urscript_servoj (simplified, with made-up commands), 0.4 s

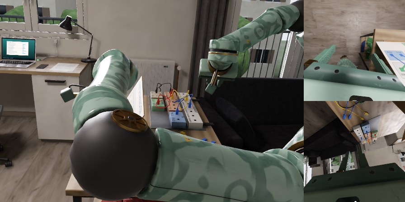R joints 151 8 -119 105 -122 125 90, 479 -138 327, 42 -64 -65, 84 55 -1, 24. L joints 138 59 -116 109 -120 107 -134, 502 345 237, 20 15 -97, 57 -82 -1, 110. Torso joints 269. Base. Camera 51 653 582, 62 -70 -36, -73 -68 6
right: servoj([2.6363, 0.1427, -2.0743, 1.8405, -2.1323, 2.1841, 1.5735])
right: rq_move(200)
left: servoj([2.4042, 1.0338, -2.0320, 1.8958, -2.0865, 1.8729, -2.3386])
left: rq_move(0)
set_torso([0.269])
set_base([0.000, 0.000, 0.0000])

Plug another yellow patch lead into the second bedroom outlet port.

right: servoj([2.6348, 0.1440, -2.0752, 1.8398, -2.1331, 2.1825, 1.5730])
left: servoj([2.4027, 1.0309, -2.0319, 1.8936, -2.0863, 1.8723, -2.3381])
set_base([0.000, -0.105, 0.1577])
